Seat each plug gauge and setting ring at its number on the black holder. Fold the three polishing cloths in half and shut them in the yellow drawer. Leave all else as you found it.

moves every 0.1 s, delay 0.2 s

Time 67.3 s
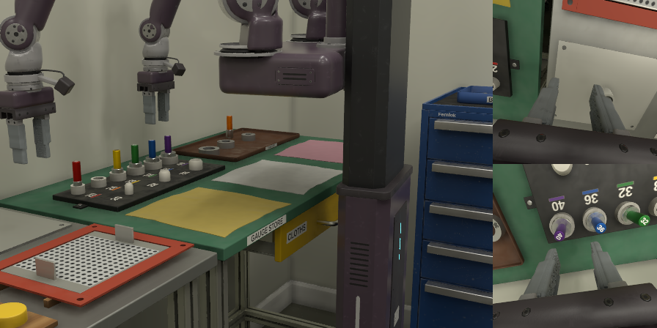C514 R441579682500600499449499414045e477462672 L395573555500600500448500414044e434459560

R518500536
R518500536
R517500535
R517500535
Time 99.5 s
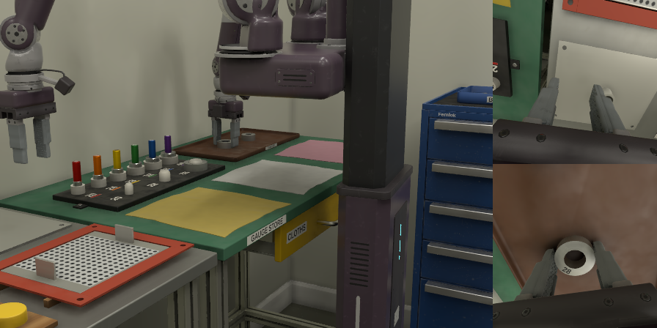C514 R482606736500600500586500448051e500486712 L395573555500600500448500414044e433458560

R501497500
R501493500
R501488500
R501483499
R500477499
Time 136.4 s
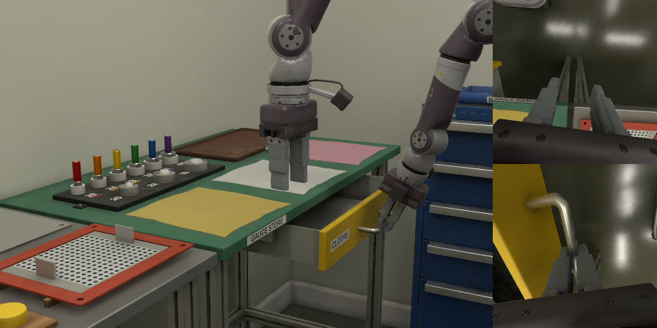C514 R578631617466592520579539453012e621512600 L512573507500600500439500420044e551458508

R510500494
R510500494
R510500495
R510500494
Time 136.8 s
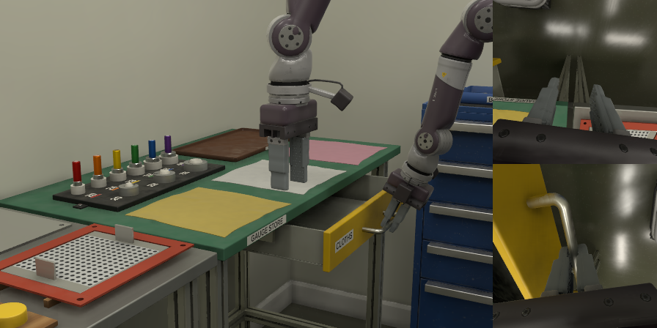C514 R580631616466592520579539453012e621512600 L512573507500600500439500420044e551458508

R510500494500501499500
R510500494
R510501495
R510501495
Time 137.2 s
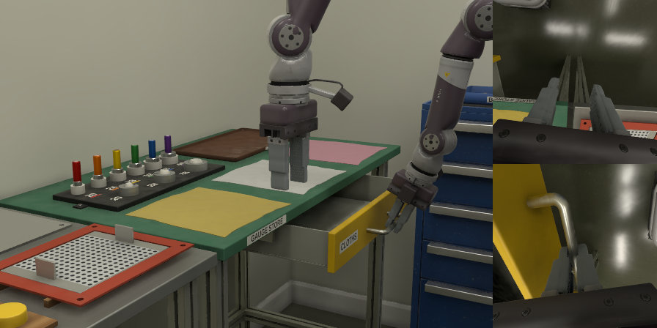C514 R582631615466592520579539454012e620511599 L512573507500600500439500420044e551458508

R510501495
R510501495
R510501494
R510501494499500499500
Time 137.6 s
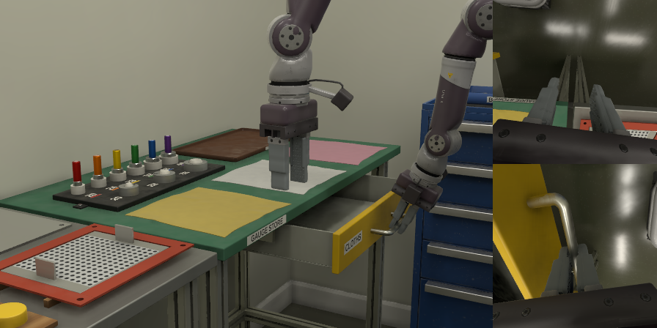C514 R584631614466592520579540454012e620510598 L512573506500600500439500420044e551458508

R510501495
R510501494
R511501494
R510501494
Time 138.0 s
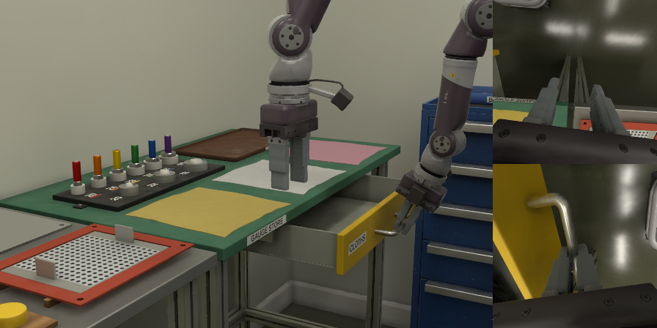C514 R586631612466592520579540454012e620510598 L512573506500600500439500420044e551458508

R510501495
R510501495
R510501494
R510501494
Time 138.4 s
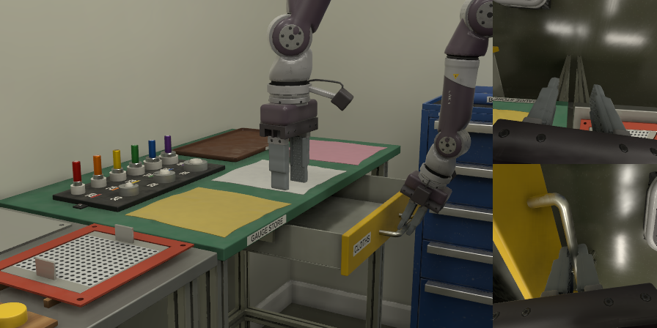C514 R588631611466592520579540454012e620509597 L512573506500600500439500420044e551458508

R510501494
R510500495
R510500495
R510500495
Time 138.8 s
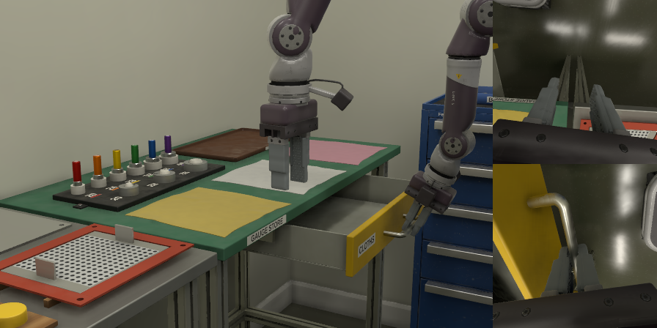C514 R591631610466592520579540454012e619509596 L512573506500600500439500420044e551459508

R510501495
R510501495
R511501494
R511501494
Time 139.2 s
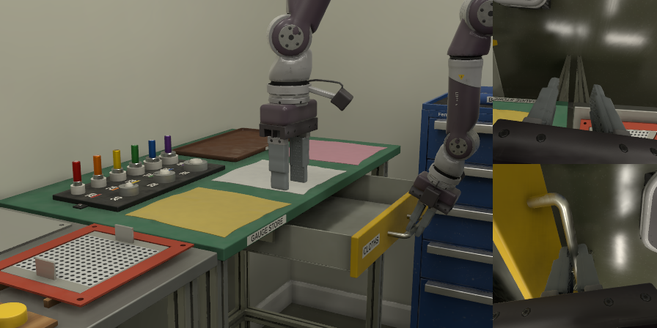C514 R592631609466592520579540454012e619509596 L512573506500600500439500420044e551458508

R510501495
R510501495
R510501495
R510501495
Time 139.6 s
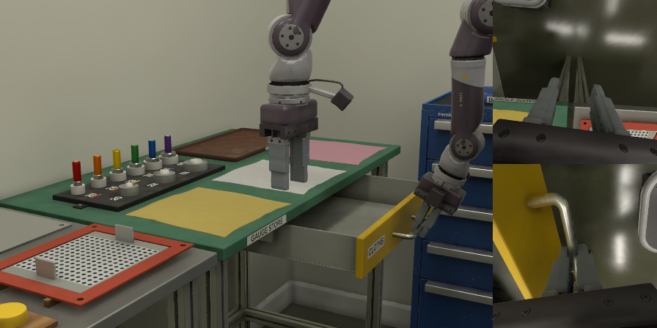C514 R595631607466592520579540454012e619508595 L512573506500600500439500420044e551459508

R510501495
R511501495
R510501495
R510501495
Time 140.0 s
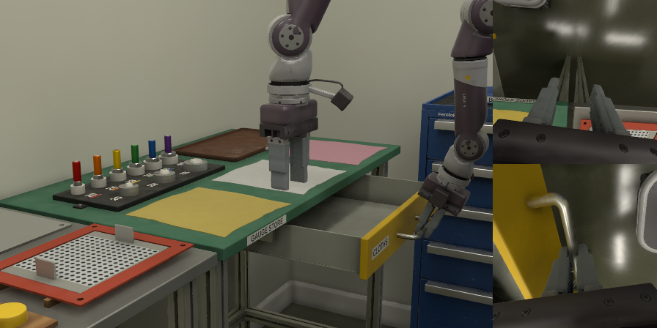C514 R597631606466592520579540454012e619508594 L512573506500600500439500420044e551459508

R510501495
R511501494
R511501495
R510501495
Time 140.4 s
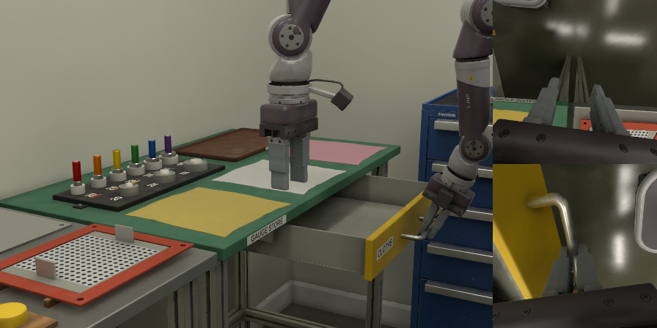C514 R599631604466592520579540454012e619508592 L512573506500600500439500420044e551459508

R510501495
R510501495
R510501495
R510501495
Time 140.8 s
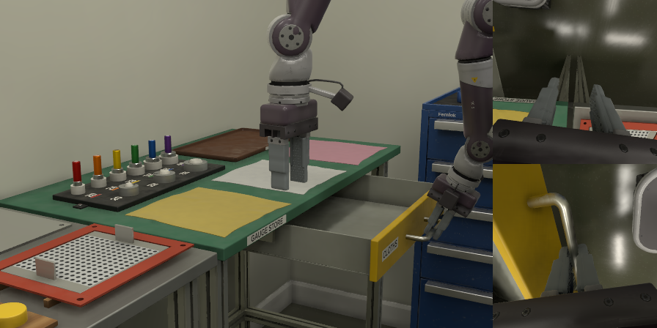C514 R601631603466592520579540454012e619508591 L512573506500600500439500420044e551459508

R510501495
R510501495
R510500495
R510500495
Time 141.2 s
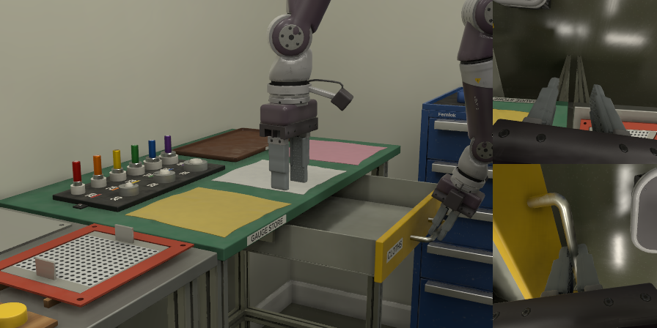C514 R603631602466592520579540454012e619508590 L512573506500600500439500420044e551459508

R510500495
R510500495
R510500495
R510501495
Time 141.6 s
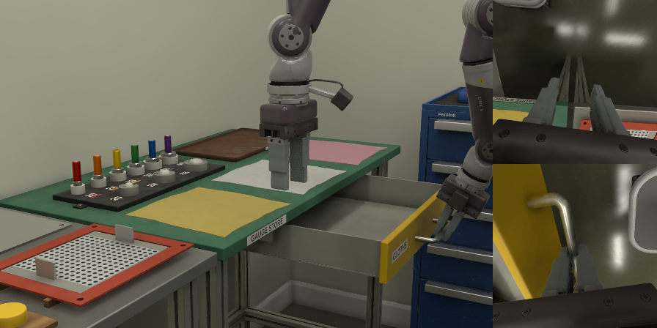C514 R605631601466592520579539454012e619509588 L512573506500600500439500420044e551458508

R509500495
R509500495
R509500496
R509500495
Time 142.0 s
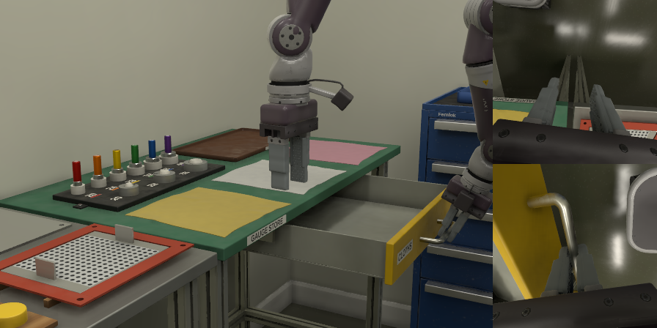C514 R608631599466592520579539454012e619509586 L512573506500600500439500420044e551459508

R509500496
hold
hold
hold
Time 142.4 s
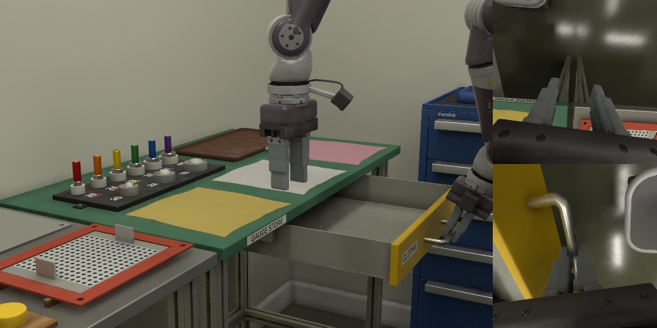C514 R609631598466592520579539454012e619509585 L512573506500600500439500420044e551459508

R501499500500500500500
hold
hold
hold
R501499500500500500522
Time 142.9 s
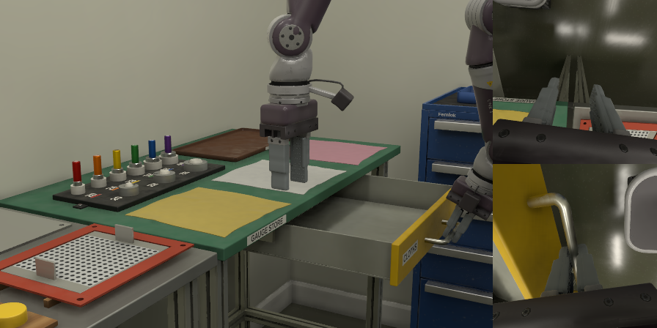C514 R609631598466592520579539454012e619509585 L512573506500600500439500420044e551459508

hold
hold
hold
hold
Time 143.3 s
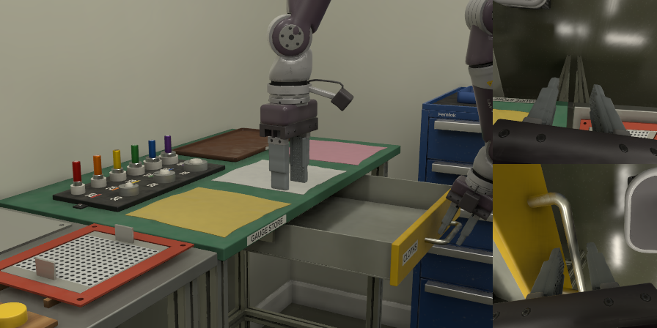C514 R609631598466592520580539454034e619509585 L512573506500600500439500420044e551459508

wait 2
Re491502499
R501500500500501500500e484503498
Re483504498
R502499500500500500500e487503498 L501499501
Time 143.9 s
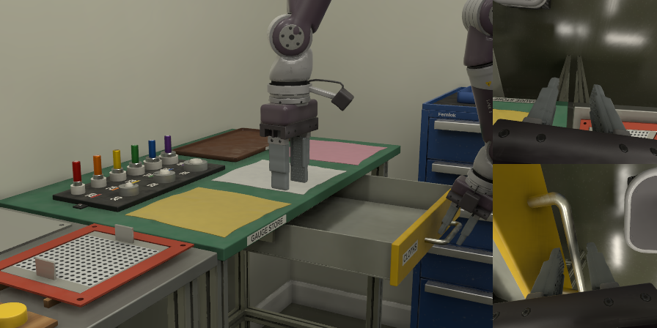C514 R609631598467592520579539453034e616510585 L512573506500600500439500420044e551459508

R504498499e494500497 L502499503500501500500
R504495498 L503500505500503500500
R505492499 L505501508500505500500
R503491500 L505501509500505500500
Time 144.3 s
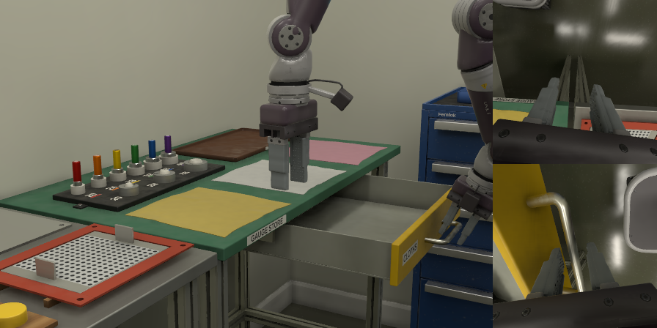C514 R610630598467592520579539453034e612509583 L512574507500600500438500422044e551459509

R501494500e494497499 L503500506
Re489501499
R501497500 L502500503500502500500
R502489500 L505501510500505500500
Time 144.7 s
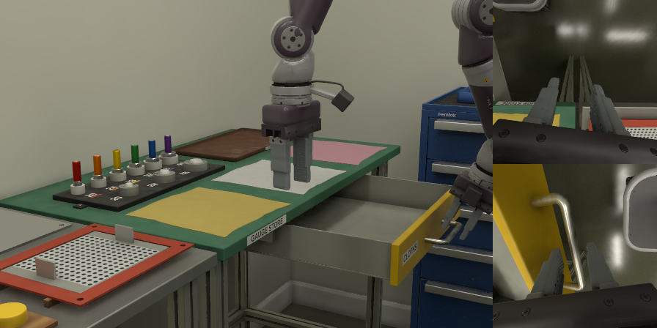C514 R611627598467592520579539453034e610508583 L513574510501600500434500425044e551459510

R503486499 L506501513500507500500
R503492500e496494498 L505500508
Re489502499
Re486505498
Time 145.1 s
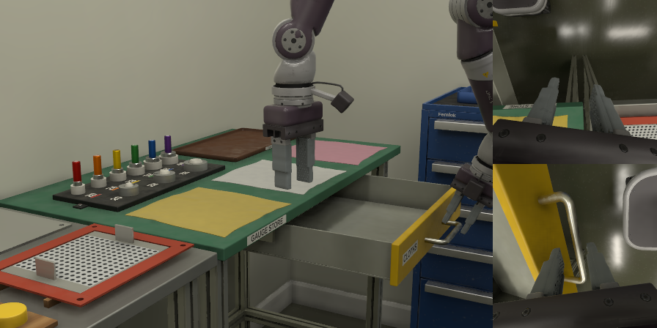C514 R611623597467592520579539453034e609504582 L515575514501600500429500430044e552459513

R500496500e488501498 L501500504500502501500
R500486500e492490500 L505502513500507501500e501499503
R501482501e493486500 L508503517500509500500e501501506
R501489501e492493500 L505501511e500502507
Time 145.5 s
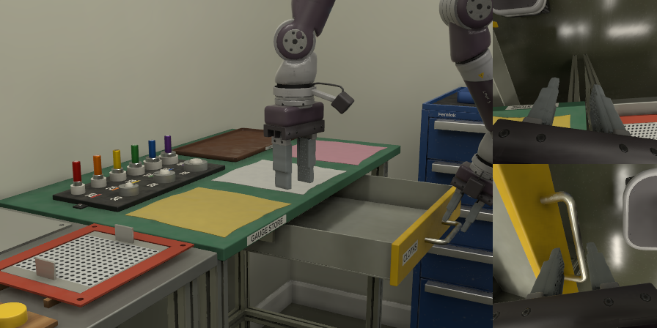C514 R611621597467592520579539453034e604503581 L515576516500600500425500433044e552459514

Re491501499 L502499503500502500500e500501502
R499496501e491500501 L502500504500503500503e500501502
R496486503e491489505 L506503514500507500500e500502509
R493478505 L509504523500512500500
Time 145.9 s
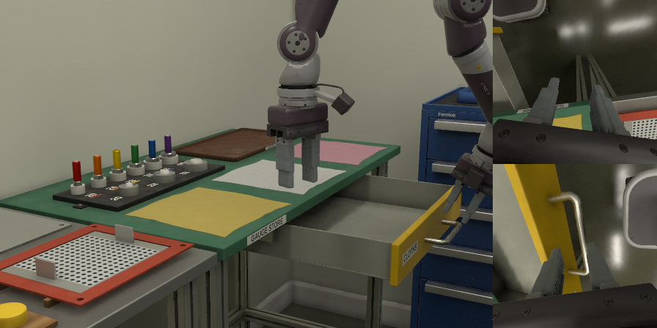C514 R610616598467592520579539453034e601502581 L517577520500600500420500440047e552459516

R490477508 L511505526500514500500
R488479510500500500503e503472517 L511505526501514500500e502502509
R485481510e507472517 L510505526501514500500
R484482510e508473516 L510505525500514500500e502502510
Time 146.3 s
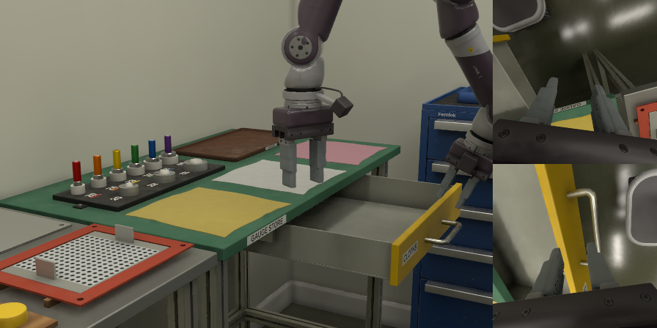C514 R606608601467592520579539453037e600490587 L520579530500600500411500455047e553461523

R482482511e507475515 L510506525500514500500
R482483511500500500505e508477514 L510506526500514501500
R482484512 L510505526500515501500
R482486512500500499500 L510505526501515500503
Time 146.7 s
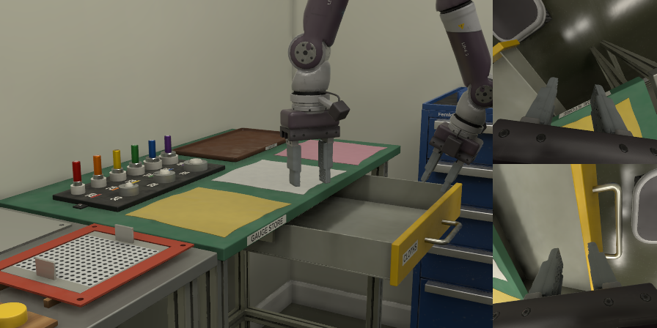C514 R598600605467592520580539453042e603479594 L524582542500600499403500475047e554463532

R481488512498500497500e507482513 L509505526501514500500
R480490512497501495505e508484514 L509505525500514500500e503506519
R480492512496501493500 L510505525500514500500e503506519
R480495512495500493500 L509505525501514500500e503506518
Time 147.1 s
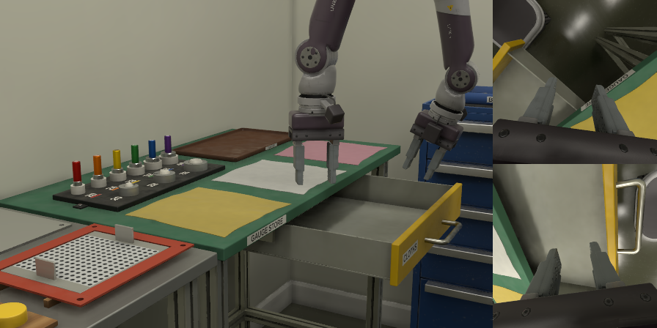C514 R588595611473595517581532452047e606471600 L529585554500600499400500501050e556465540

R480498513495500493500 L510506525501514500500
R482497511497500494500e496499511 L508504522501512500500
R492498505498500497500e504502503 L505502511e502504506
R499498500499500499503e510503499 Le499500503
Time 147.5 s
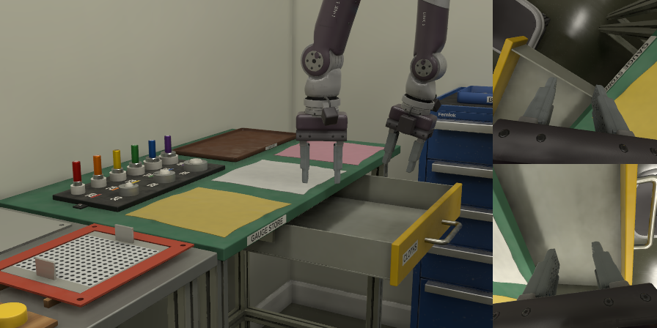C514 R580594616482598511584522450047e604469606 L532588564500600500402500518050e558468547

Re511503497 L502498499500500500500e497499501
L501499499
hold
hold
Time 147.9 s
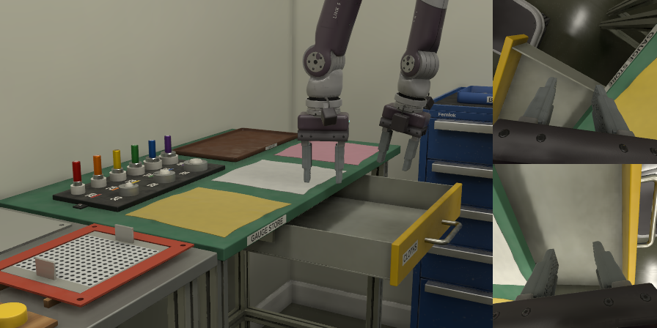C514 R580594616483598511584520450050e608470605 L532587564500600500402500519050e558468548

hold
hold
R501499499
hold
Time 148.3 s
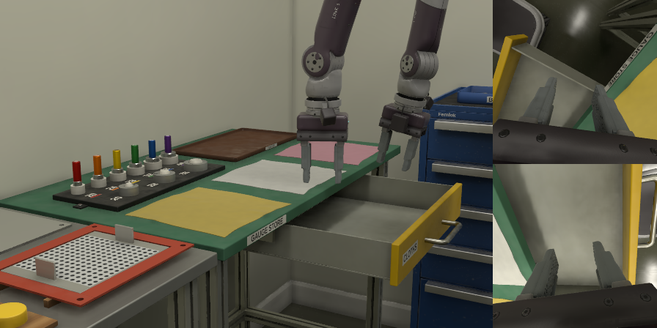C514 R580594616483598511584520450050e608470605 L532588565500600500402500519050e558468548

hold
hold
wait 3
R498499502 L502500503500502500500
R490498507498500497500 L505502512500507500500
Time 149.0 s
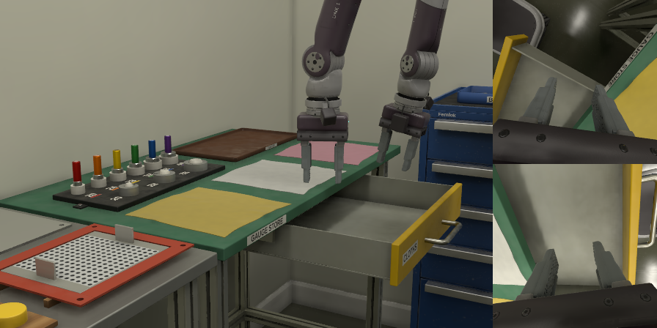C514 R580594616483598511584520450050e608470605 L532588564500600500402500519050e558468548

R484498510496501494500 L508504520500511500500
R482499512496501493500 L508506524500513500500
R481499512496500494500e499509508 L508505523501512500500e508509514
R481500511496500494500e508515505 L509504520501511500500
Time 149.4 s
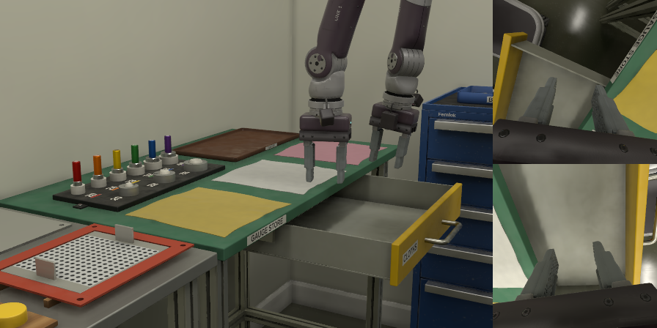C514 R574593620489599507585512449050e596467611 L535590572500600499406501533050e560470554

R484498509497500492500e510516501 L509503517500510500500
R487492513500501489500e508512499 L506500515500508501500
R489496513503501489500 L505502511501507500500
R491499506e506515492 L502503508501505500500e501505504
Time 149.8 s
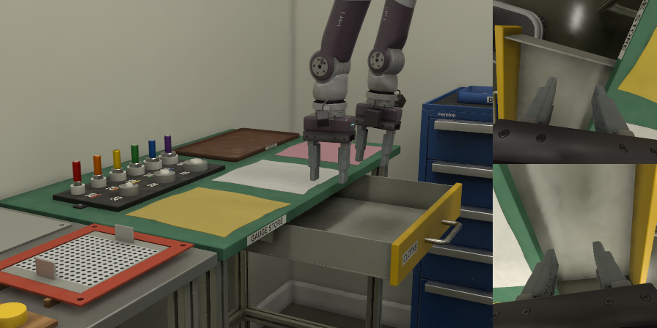C514 R568593623493600497585505448050e596470616 L538591580500600499412500547050e563473558

R494499503505500494500e508513488 L501501504e502505501
Re510513487 L502500500500501500500
Re510512487
R497498502505500494500e509513487
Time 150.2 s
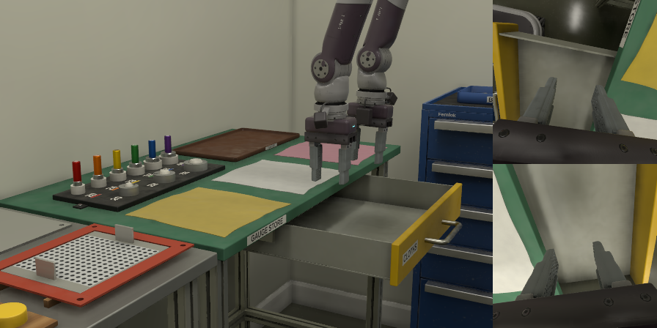C514 R566593625494600496585502448050e595471618 L538592583500600500414500552050e564474560

Re509513488 L501499500
Re508513488
Re509513488
R501499499500500500500
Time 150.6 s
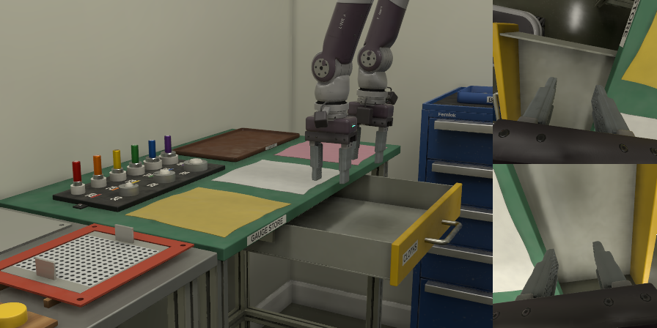C514 R566593625494600496585503448050e595471618 L538592583500600500414500552050e564474560

R500499499
R498499499500500502500
R495499499500500503500
R492499500500500504500
R489499501500499506500
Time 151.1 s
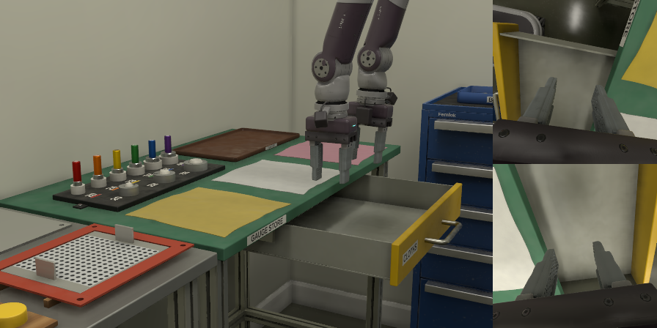C514 R564593625492600495585505448050e595471617 L538592583500600500414500552050e564474560

R488499503501499507500
R487499506503500508500
R487498508504501508500
R488498511506501507500
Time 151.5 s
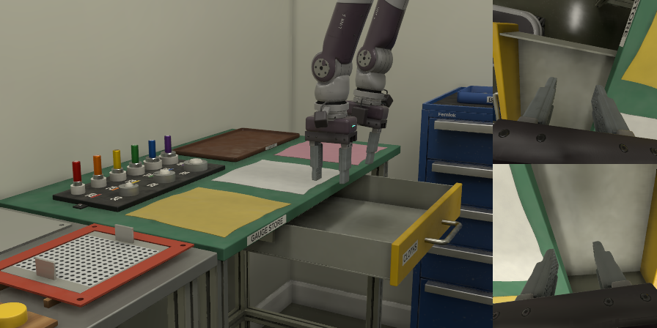C514 R559593626483598497585514449050e594472618 L538592583500600500414500552050e564474560

R492499515507501505500
R496499518509501504500
R500499519510502502500
R505499518509502499500e500502500
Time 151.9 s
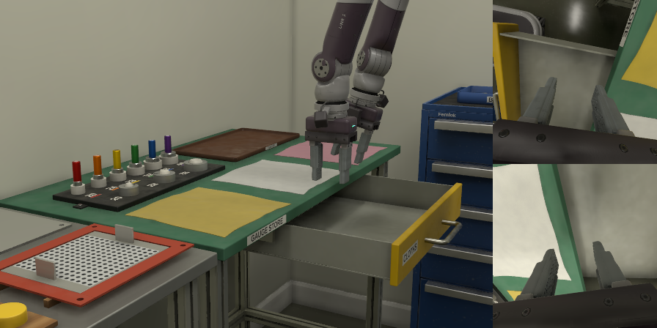C514 R555593633476597508583525449050e594472618 L538592583500600500414500552050e564474560

R509499516508502496500
R512499512507502494500
R514500507505502493500
R514500502503502492500
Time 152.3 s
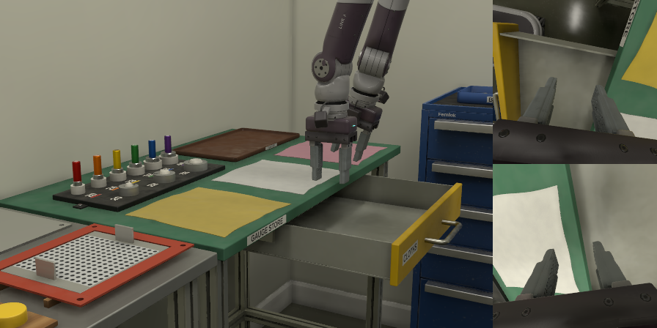C514 R558593640482596521582527450050e594473618 L538592583500600500414500552050e564474559

R512499496500502492500
R511499490497501493500
R510499486495500493500
R508499484493500494500
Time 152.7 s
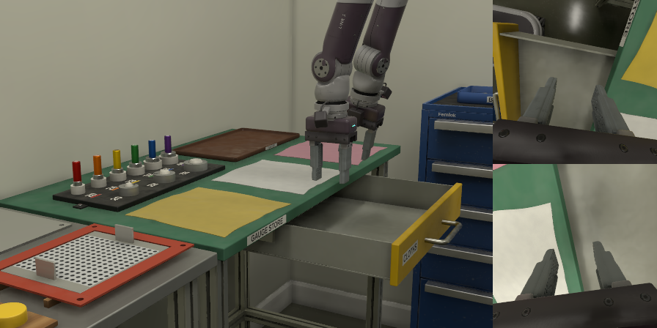C514 R563593638493598520584516448050e594472617 L538592583500600500414500552050e564474559

R505500482492500496500
R503499482492499497500
R502499483492499498500
R501498484493499499500
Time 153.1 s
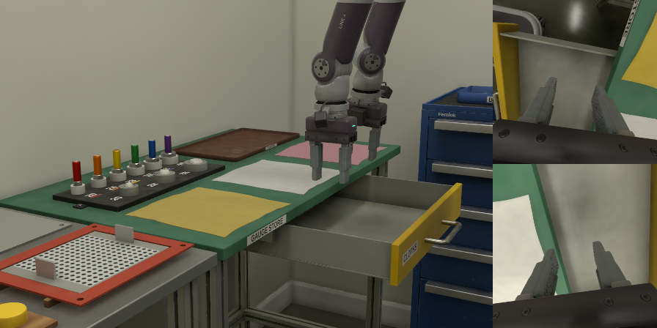C514 R565593632499599510585506447050e594472616 L538592583500600500414500552050e564474559

R500498486494499499500
R500498490495499500500
R500499494
R500499497
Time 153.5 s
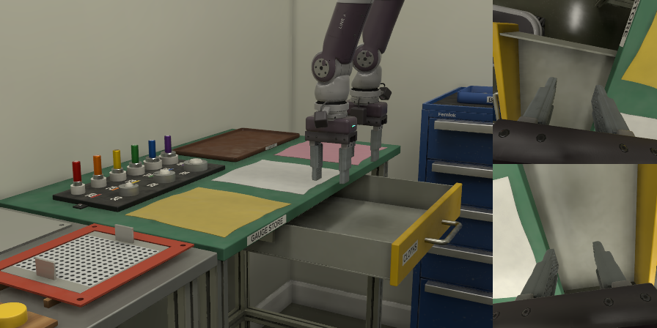C514 R564592626500600500586500448050e594472615 L538592583500600500414500552050e564474559

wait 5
R501499499
hold
hold
hold
B504498500
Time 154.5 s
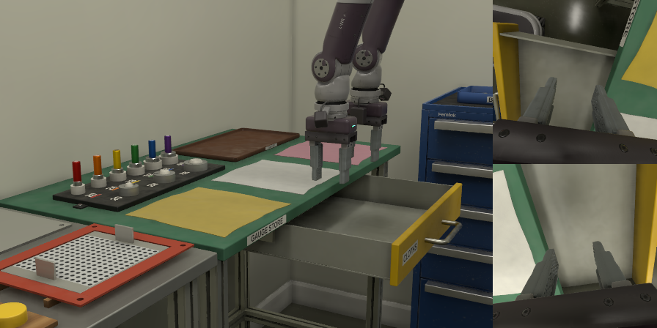C514 R564592625500600500586500448050e594472615 L538592583500600500414500552050e564474559

B513494500
B524489500
B535483499
B544479499
B550477499
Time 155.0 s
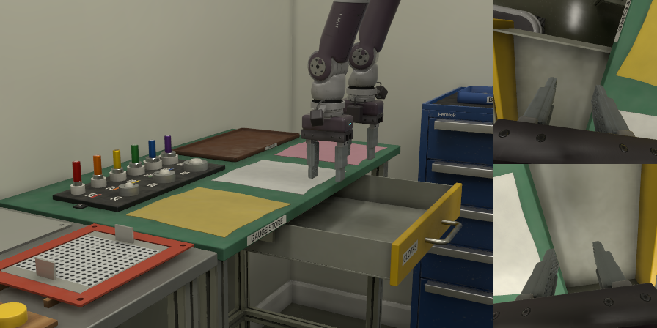C514 R559592633500600501586501448050e588472624 L533592591500600500414500552050e558474569

B554475499
B554474499
B552475500
B547478500
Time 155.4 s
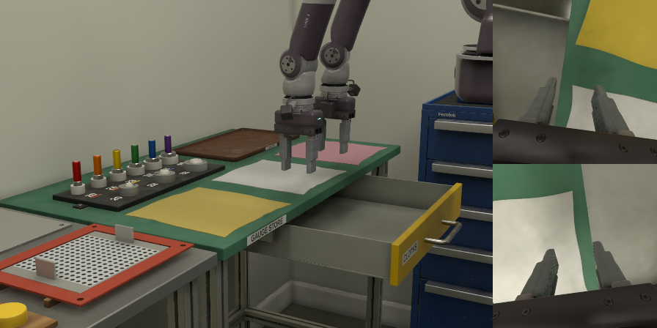C514 R544592656500600500585500448050e574472646 L518592614500600500415500552050e544474590

R502498498500500500500 B541481499
R502498497 B532485499
B521490500
B510495500
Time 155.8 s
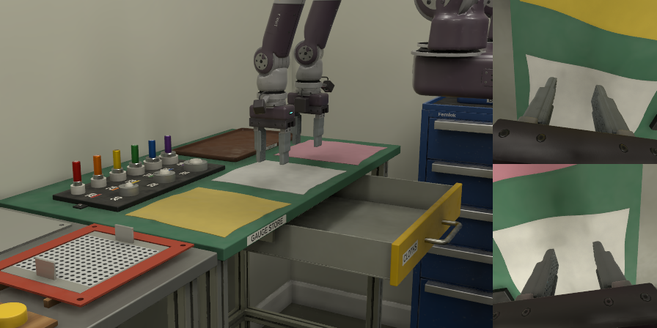C514 R534592672500600500585500448050e563471662 L508592629500600500415500552050e533474607

hold
hold
hold
hold
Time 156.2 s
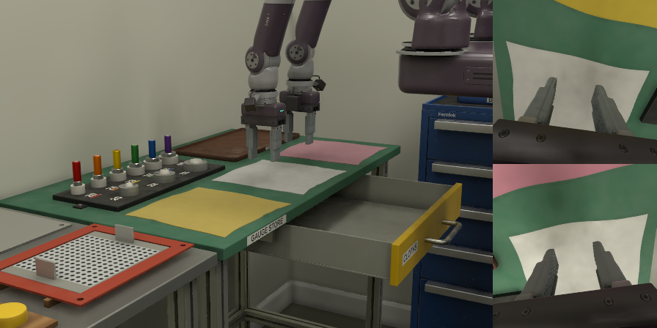C514 R532592675500600500585500448050e561471665 L506592633500600500415500552050e531474609

hold
hold
hold
hold
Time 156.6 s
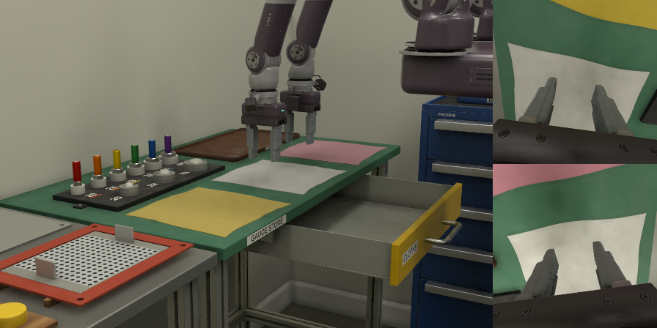C514 R532592675500600500585500448050e561472665 L506592633500600500415500552050e531474609

R501504499 L500504499
R500510499 L499510499
R500515500500501500500 L498514500500501500500
R501518499 L497517500
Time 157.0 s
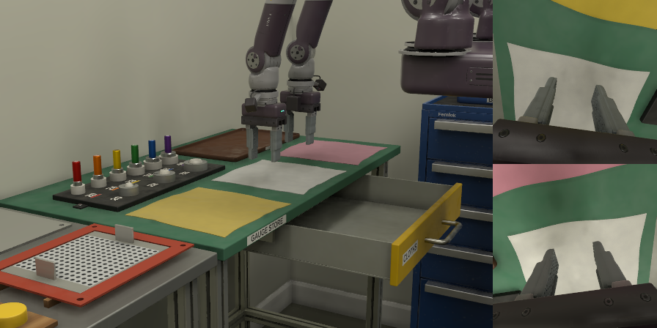C514 R532594675500600500585500448050e560474665 L506594632500600500415500552050e530476610

R500519499 L498518499
R500518499500501501500 L498517499
R501515499 L499514499500501501500
R501511499 L500511498
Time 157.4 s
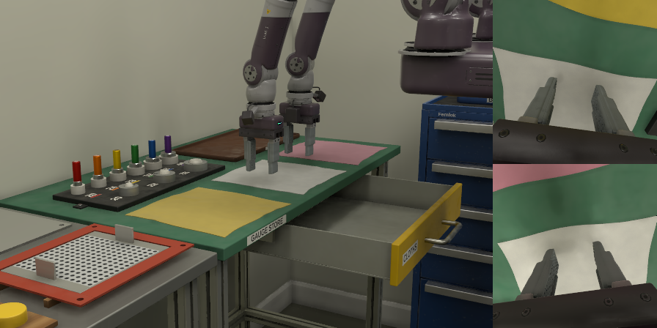C514 R531603675500600500585500447050e559481665 L504602633500600500415500553050e529484610

R501506499 L500505499
L500501499501500500500
hold
hold
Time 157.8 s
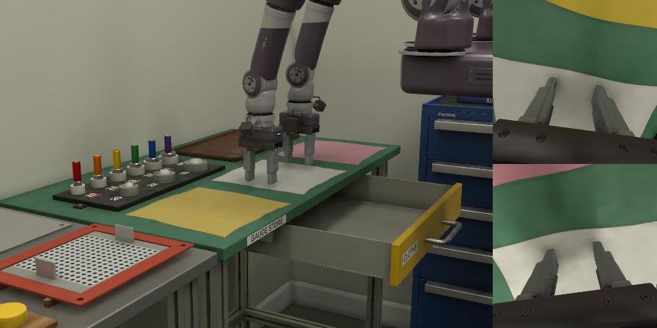C514 R532606675500600500584500446050e558484666 L504606632500600500416500554050e528487611

L501499500
R501503500 L500501501
R501506500 L498504501
R500505500 L499504501
